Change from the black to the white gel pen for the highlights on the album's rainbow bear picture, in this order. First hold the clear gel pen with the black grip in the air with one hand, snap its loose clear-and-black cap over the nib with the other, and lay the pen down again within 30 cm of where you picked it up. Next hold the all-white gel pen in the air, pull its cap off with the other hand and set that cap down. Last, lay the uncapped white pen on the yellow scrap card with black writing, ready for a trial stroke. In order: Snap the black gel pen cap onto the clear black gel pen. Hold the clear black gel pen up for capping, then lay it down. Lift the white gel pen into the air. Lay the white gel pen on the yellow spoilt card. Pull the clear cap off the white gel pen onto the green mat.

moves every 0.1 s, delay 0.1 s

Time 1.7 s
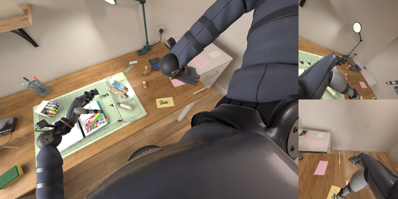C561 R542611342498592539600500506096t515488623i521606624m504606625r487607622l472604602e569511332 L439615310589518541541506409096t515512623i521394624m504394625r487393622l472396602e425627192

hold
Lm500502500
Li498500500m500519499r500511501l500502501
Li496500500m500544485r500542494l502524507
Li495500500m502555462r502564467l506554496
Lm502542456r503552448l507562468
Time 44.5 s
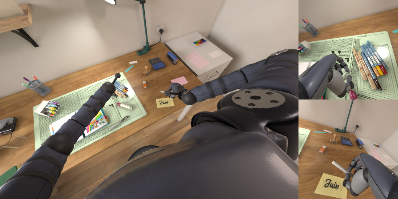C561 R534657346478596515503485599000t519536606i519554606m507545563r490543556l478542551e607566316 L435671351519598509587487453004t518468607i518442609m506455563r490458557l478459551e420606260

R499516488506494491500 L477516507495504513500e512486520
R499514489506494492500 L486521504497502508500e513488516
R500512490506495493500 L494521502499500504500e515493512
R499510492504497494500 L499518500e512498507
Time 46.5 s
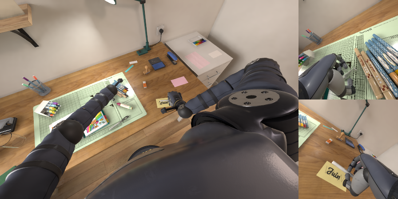C561 R534667340494596526486473595000t519536606i519554607m507545563r490543556l478542551e601576319 L424683354500600501586500449019t517478607i517429608m506458571r490460562l479461557e429600269

Lr500500502l500500502
Lr500500502l500500502
Lr500500502
R500501501 Lr500500502
R497505503497500500500 Lr500500502
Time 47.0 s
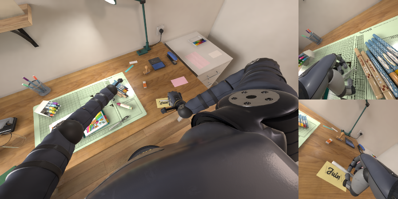C561 R534667340494596526486473595000t519536606i519554607m507545563r490543556l478542551e601576319 L424683354500600501586500449020t517478607i517429608m506456574r490460565l478461559e429600269

R494510506493501499500 L500498500
R491516510489502499500 L499488500
R489520512487502499500 L499476498501500500500e474495495
R488522512487502499500 L498466493506500501500e460496486
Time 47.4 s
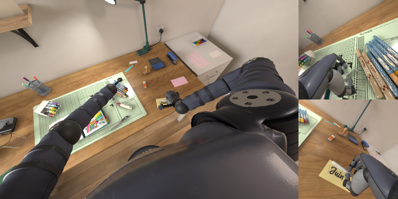C561 R531674343495599512488487598000t519536606i519554607m507545563r490543556l478542551e597577322 L424678354500600501586501449020t517478607i517429608m506456574r490460566l478461560e424599268

R489521511488502499500 L497462487511500502500e455498477
R493520506491502499500 L496461481515500502500
R496518503 L496463479517500502500
R500515500499500500500 L497470482514500502500
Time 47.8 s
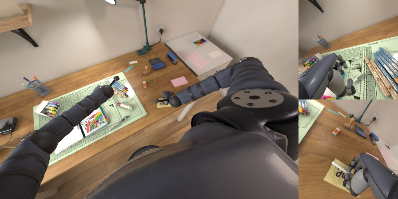C561 R528683346497600500491500600000t519536606i519554607m507545563r490543556l478542551e592581324 L423662348497598521586514451020t517478607i517429608m506456574r490460566l478461560e406599257

R500510500 L498478488510500502500
R501506500 L499489494506500501500
L499497498
R500500500
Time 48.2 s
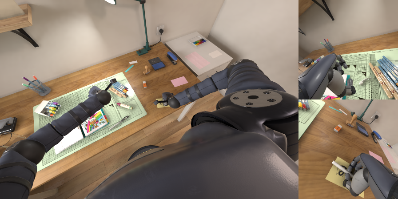C561 R528686346496600499490500600000t519536606i519554607m507545563r490543556l478542551e591582324 L422656345495595531586520453020t517478607i517429608m506456574r490460566l478461560e401600252

hold
Rt500514492i503488492
Rt500505497i501495497
Rt500499500i500501500
Rt501498500i500502500
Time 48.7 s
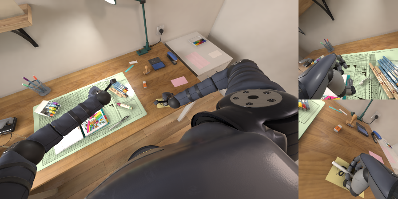C561 R528686346496600500490500600000t518536606i519554607m507545563r490543556l478542551e591582324 L422656345495595531586520453020t517478607i517429608m506456574r490460566l478461560e401600252

Rt501497501i500503500
Rt500496501i499503500
Rt499490500i498513500m500499505r500499502l500500502
Rt497487500i498513500m500498507r500498506l501498505
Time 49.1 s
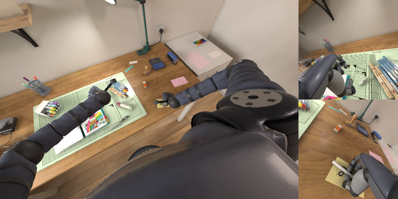C561 R528686346496600500490500600005t519531607i518558607m507545563r490543556l478542551e591582324 L422656345495595531586520452020t517478607i517429608m506456574r490460566l478461560e401600252

Rt498489499i499510500m500499508r500499505l500499503
Rt499497499m499500506r500499503l501498505
Rt500502500m499500505r500498503l500499504
Rr500498504l501499503
